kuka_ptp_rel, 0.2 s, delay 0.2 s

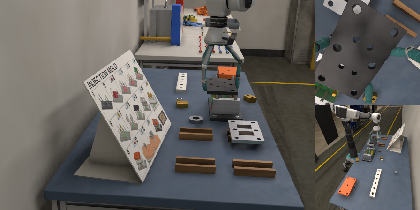R joints 92 50 -108 109 85 -74 60, 556 -238 148, 1 -1 -100, 100 0 1, 105, tips 0 -77 197, 39 29 199, -43 28 200. Torso joints 470. Base. Camera 625 1095 532, 9 -94 -33, -100 -10 1

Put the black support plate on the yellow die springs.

PTP_REL {A1 0.08, A2 4.83, A3 -0.21, A4 -0.28, A5 -0.14, A6 0.01, A7 -5.06}
GRIP(90.3)
SET_torso({t1 1.5})
